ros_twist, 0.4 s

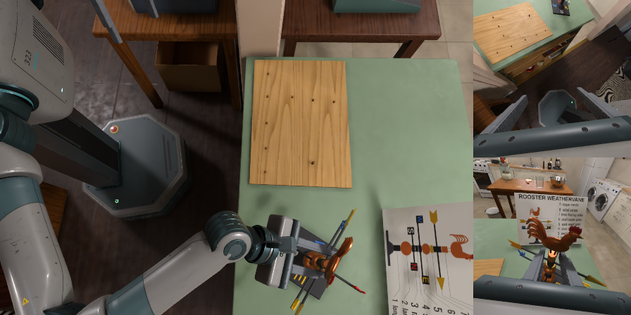R 719 -605 1076, 74 -31 -60, -41 -91 -2, 36. L 358 58 1130, 7 -43 -90, -64 -71 29, 128. Base. Camera 571 -558 1780, -1 30 -95, 99 -15 -6

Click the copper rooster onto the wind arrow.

right_twist: {linear: {x: -0.088, y: 0.025, z: 0.061}, angular: {x: 0.00, y: -0.01, z: 0.00}}
right_gripper: {position: 0.077}
left_twist: {linear: {x: 0.000, y: 0.000, z: 0.000}, angular: {x: 0.00, y: 0.00, z: 0.00}}
left_gripper: {position: 0.128}
cmd_vel: {linear: {x: 0.000, y: 0.000}, angular: {z: 0.000}}
